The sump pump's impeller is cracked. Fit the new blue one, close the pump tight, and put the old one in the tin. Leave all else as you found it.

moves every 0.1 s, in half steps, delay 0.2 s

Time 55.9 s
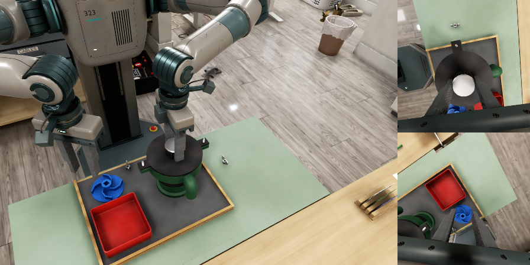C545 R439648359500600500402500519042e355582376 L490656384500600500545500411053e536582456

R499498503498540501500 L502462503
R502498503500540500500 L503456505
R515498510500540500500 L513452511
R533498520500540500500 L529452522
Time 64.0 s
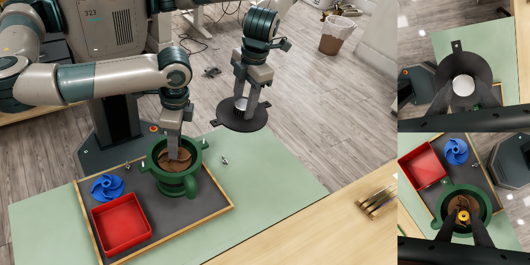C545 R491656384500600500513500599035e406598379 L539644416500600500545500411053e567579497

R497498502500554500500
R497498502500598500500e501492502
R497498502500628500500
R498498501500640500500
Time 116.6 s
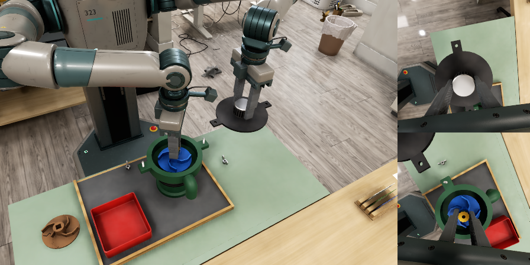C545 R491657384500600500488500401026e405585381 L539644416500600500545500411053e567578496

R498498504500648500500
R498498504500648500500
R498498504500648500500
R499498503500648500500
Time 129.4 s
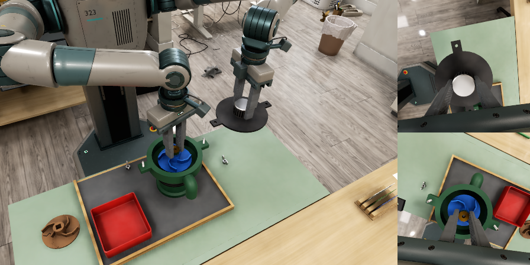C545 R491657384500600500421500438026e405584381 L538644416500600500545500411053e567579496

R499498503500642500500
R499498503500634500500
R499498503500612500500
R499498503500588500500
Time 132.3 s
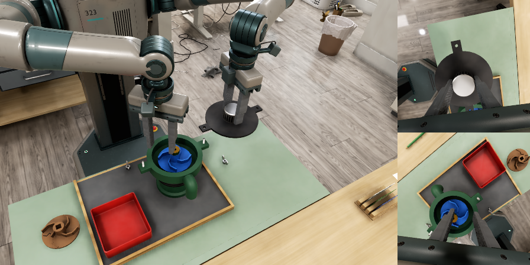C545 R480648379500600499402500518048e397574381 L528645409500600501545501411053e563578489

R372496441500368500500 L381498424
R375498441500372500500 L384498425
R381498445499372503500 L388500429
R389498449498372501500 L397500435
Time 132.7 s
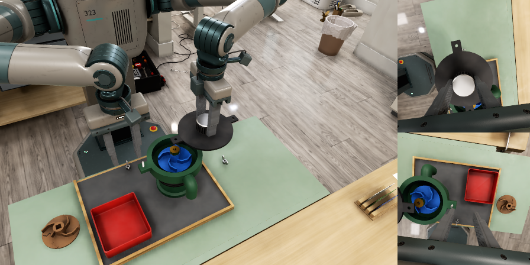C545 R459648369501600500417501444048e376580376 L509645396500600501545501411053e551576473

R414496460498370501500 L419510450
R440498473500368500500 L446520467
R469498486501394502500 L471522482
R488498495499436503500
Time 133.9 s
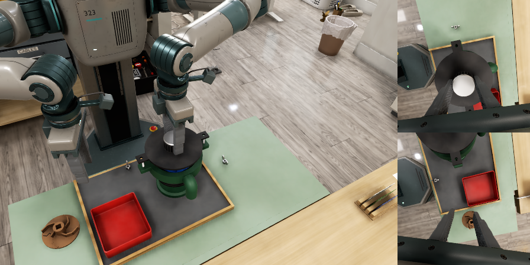C545 R438648359500600500513500401048e355588374 L490649384500600500545500411053e535578456

hold
R500498504 L502496503
L505496504
hold
R502496503
hold
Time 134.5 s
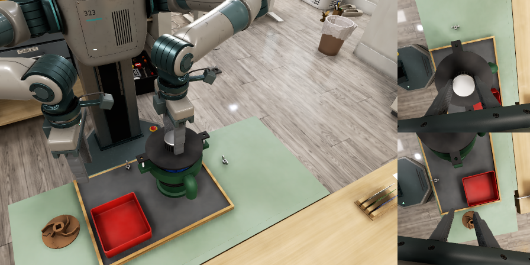C545 R438648359500600500513500401048e355588374 L490649384500600500545500410053e535578457

hold
L500500504
L499504503500498500500
L499508503
L499510503
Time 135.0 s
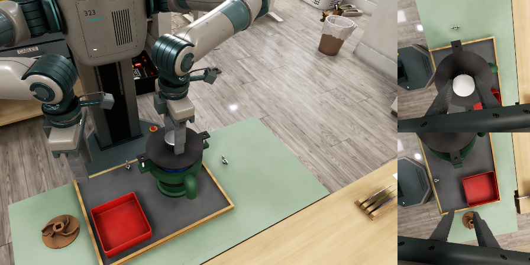C545 R439648359500600500513500401048e355588374 L491649384500600500545500410053e536578457

L499510503
L499510503
L500510504
L502510503
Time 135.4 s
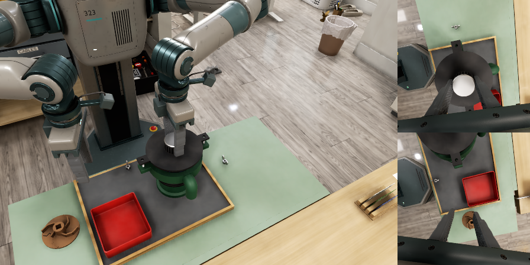C545 R439648359500600500513500401048e355588374 L490651384500600501545501411053e536579456

L502510503
L501510502
L499510503e498506497
L499512503e498506497
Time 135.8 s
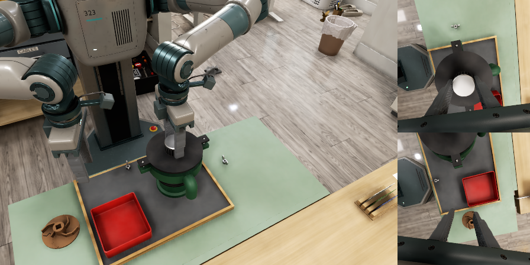C545 R439648359500600500513500401048e355588374 L490653384500600500545500411053e536580456

L499510503e498506497
L500510504e498506497
L500508504e498506497
Le501510497
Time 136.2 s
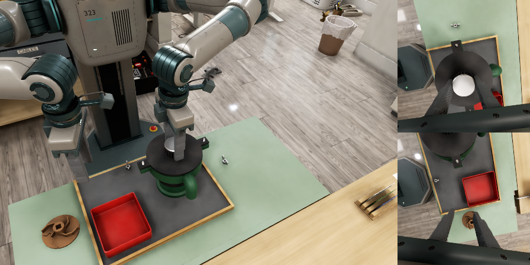C545 R439648359500600500513500401048e355588374 L490655384500600500545500411053e536581456

L499502503500498500500
hold
hold
hold
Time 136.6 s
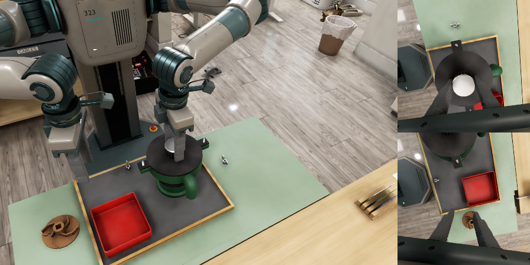C545 R439648359500600500513500401048e355588374 L490656384500600500545500411053e536581456

L501498502500500500500
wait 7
L499498503500500500516
hold
hold
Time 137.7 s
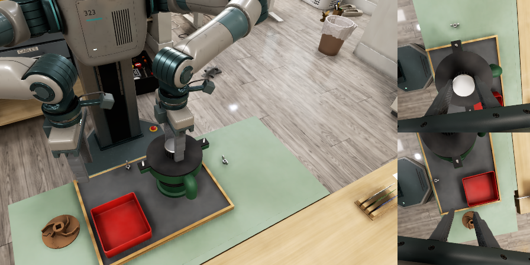C545 R439648359500600500513500401048e355588374 L490656384500600500545500411053e536582456

hold
R501498506500500500503 L502494503
R506500518500498500500 L502476503
R512502532500496500500 L506454506
R520504553500492500500 L524436516
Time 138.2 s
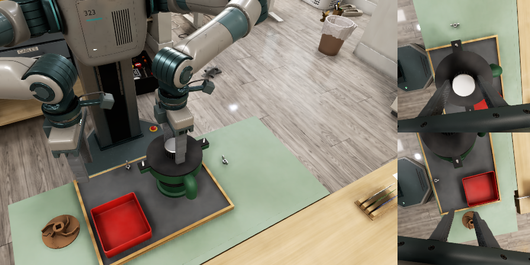C545 R439648359500600500513500401051e355588374 L490656384500600500545500411069e536582456

R526506571500488500500 L549434532
R533506592500486500500 L588452555
R540508607500484500500 L620476573
R544512618500482500500 L642494583500502500500
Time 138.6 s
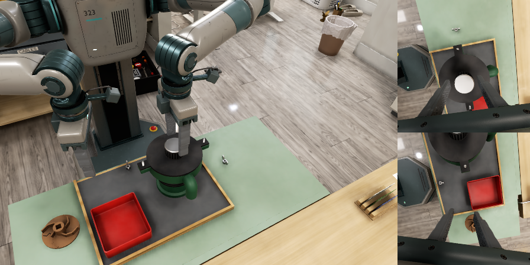C545 R441649366500600500517500401051e357588374 L493647386500600500545500411069e538577459

R543520621500480500500 L647506588500504500481
R539544609500480500500e558512496 L636534580
R529570589502480499500e553530495 L616568571
R517594557503486501500e537546492 L577610548
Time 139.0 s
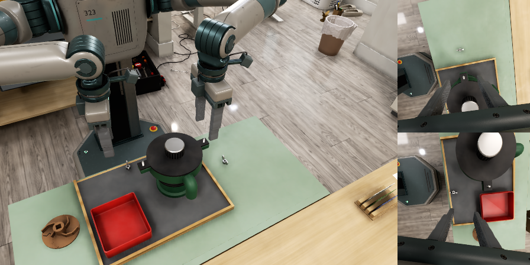C545 R447651381500600500525499403051e364588374 L512645396500600500545500411069e553577475

R508606530 L540638525502502499500
R502600511502496499500 L512644509
R499588505 L502632503
R498568504 L498602504
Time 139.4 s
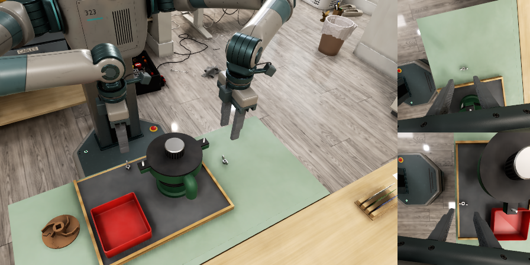C545 R453665395500600500535500406051e371593372 L530660407500600500543500410050e563586485

R499548503 L498574504
R498528501 L499544503e500520496
L498520501
hold
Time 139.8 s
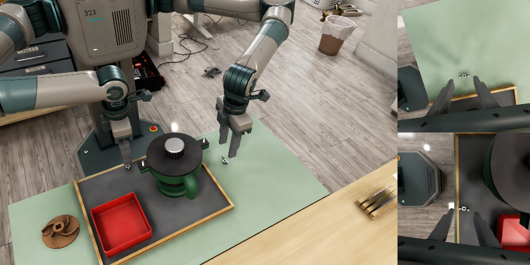C545 R453678396500600500536500407051e372602371 L531680407500600501543501410050e565597484

hold
hold
hold
hold
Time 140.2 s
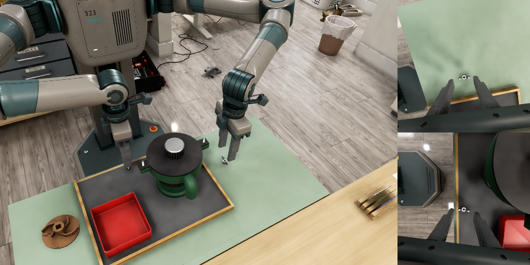C545 R452680396500600500536500407051e371603371 L531682407500600500543500410050e564597484

L498498501
L497498499
R498498501
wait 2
R498514501500502500500 L498512501
R498530501 L498528501500502500500
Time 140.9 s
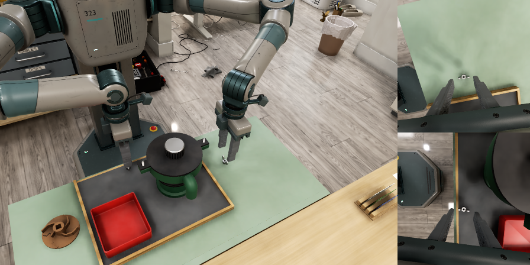C545 R452680396500600500536500407051e371603371 L531682407500600500543500410050e564597483

R498546501 L499544503
R498552501500502500500 L499550503
R499548503 L499546503
R498538501e502520499 L497538502
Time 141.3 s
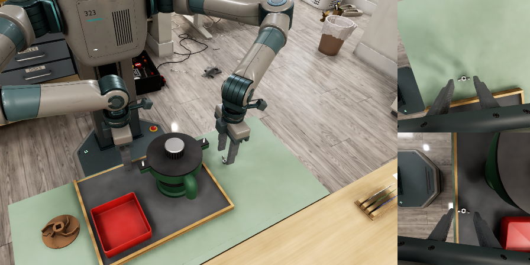C545 R452685395500600500535500406051e371605371 L531687407500600501542500409050e564599483

R499524503 L498522501
R498510501499500498475 L498510501498500501475
hold
hold
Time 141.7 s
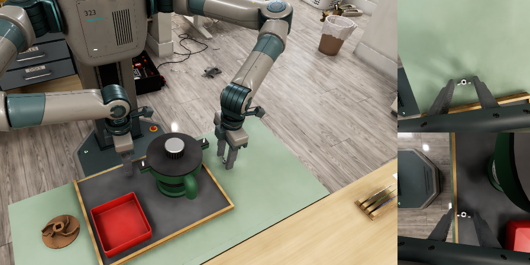C545 R452691395500600501535501406050e372609371 L531693407500600500542500409045e564603482

hold
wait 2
R499476503 L499478503
R499450503 L499454503
R499414503 L498418501
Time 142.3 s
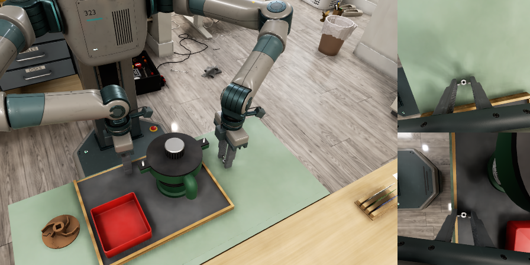C545 R452691395501600500535500406035e372609371 L530693407499600500542500409035e564603482

R498386501 L498390501
R498364501 L498368501
R498352501e499414510 L499356503
R502346496501494502500e501408513 L497350502502498499500
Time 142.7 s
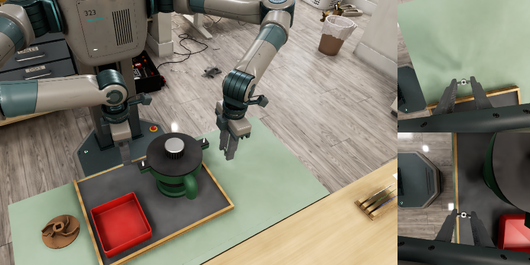C545 R452680396501600500535500406035e371603371 L531683407499600499542500409035e565598484

R511350487499486503500e511418514 L493352500502494499500
R533382457501478502500e530446512 L468370484502486499500
R559422426500472500500e549474508 L440394468500480500500
R574462405500468500500 L413434451500476500500
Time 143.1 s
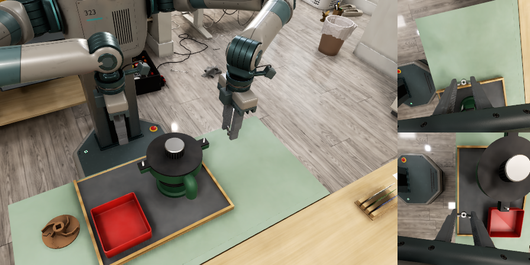C545 R453652394500600500539500408035e370588373 L530656407500600500544500410035e563586486

R576486400499470498500 L405470445500476500500
R564498416497476499500 L414492453500480500500
R549502437497482499500 L433498465500486500500e455490448
R530502464 L459498482
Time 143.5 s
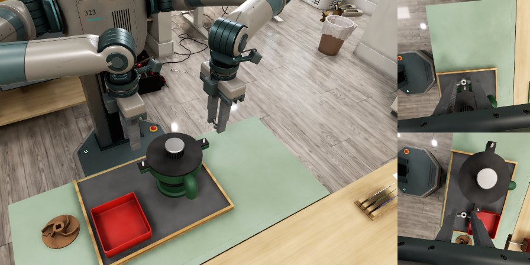C545 R463645381500600502552501415035e379585374 L519646400500600500554500416035e555578477

R513502483497494499500 L480498493
L493500500498498501500
hold
hold
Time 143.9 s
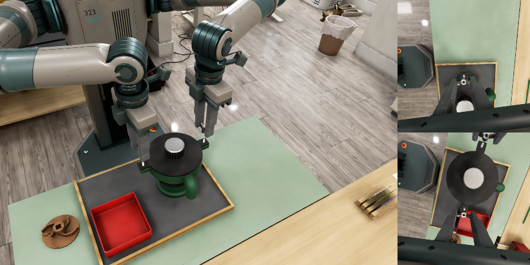C545 R470646373500600501559501419035e385587375 L510646396500600500559500419035e550576471

hold
R499500503 L499500503
R499504503 L501504502
R502508503 L502508503
R501510502 L502510503
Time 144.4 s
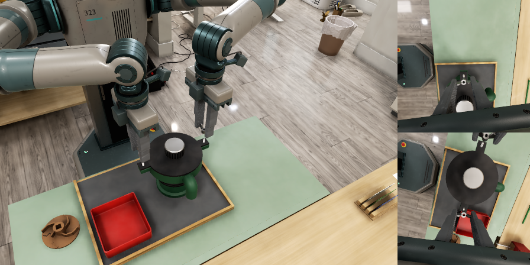C545 R470646372500600500559500420035e385587375 L510646396500600500560500420035e550576471

R501512502 L501512502
R499512503 L501512502
R499512503 L499512503
R499510503 L499510503
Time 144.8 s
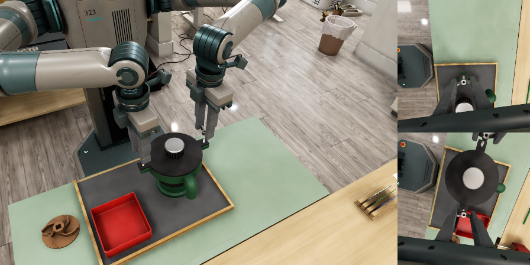C545 R470648372500600500559500420035e385588375 L511648396499600500560500420035e550577471

R499510503 L498510501
R498510501 L498512501
R498512501 L498512501
R498512501 L498512501
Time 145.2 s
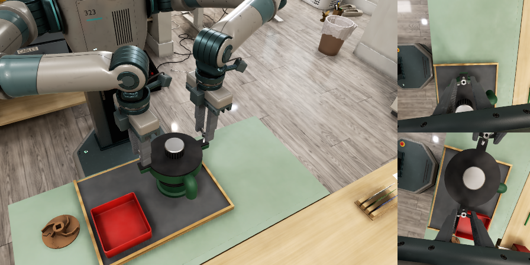C545 R470650373500600500559500420035e385589374 L511650396500600500560500420035e551578471

R499512503 L499512503
R499512503 L499512503
R499512503 L499512503
R498512501 L499512503
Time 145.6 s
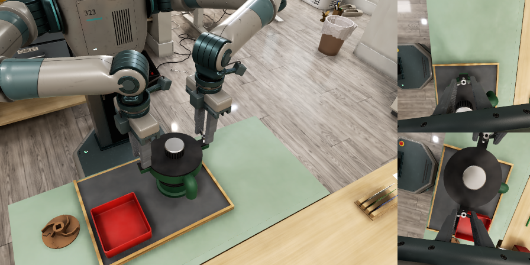C545 R470652372500600500559500420035e385590374 L511652396500600500560500420035e551579471

R498512501 L498512501
R498510501 L499510503
R499508503 L499508503
hold
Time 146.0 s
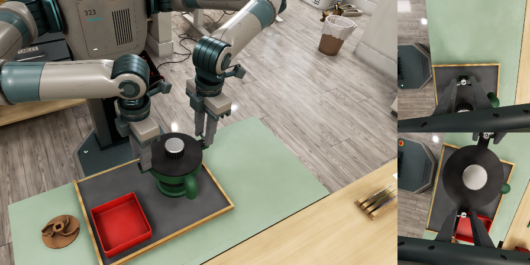C545 R470655373500600500559500420035e385592374 L511655396500600500560500420035e551581471

L498504501
hold
hold
R498502501500548500500 L498504501500548500500
R498502501500596500500 L498504501500596500500
